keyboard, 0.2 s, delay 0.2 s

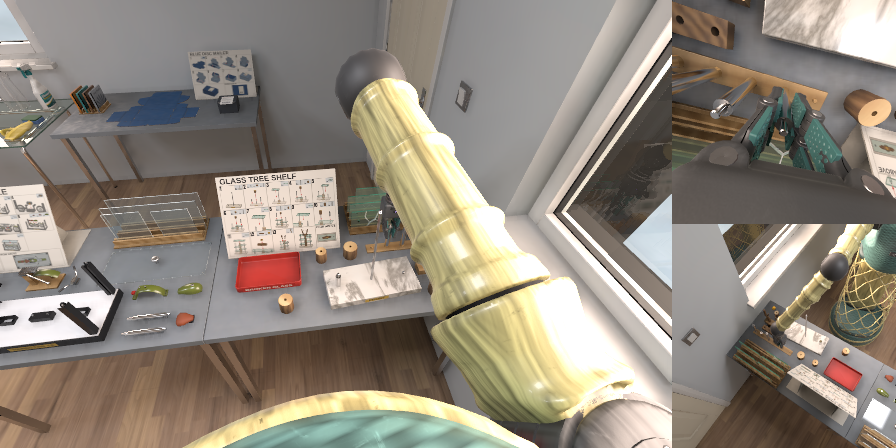R 195 805 777, 0 100 0, -99 0 -13, 14. Base. Head -23 45. Camera 893, 0 71 71, 100 0 0

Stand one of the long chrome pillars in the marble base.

> r20 s2 x14
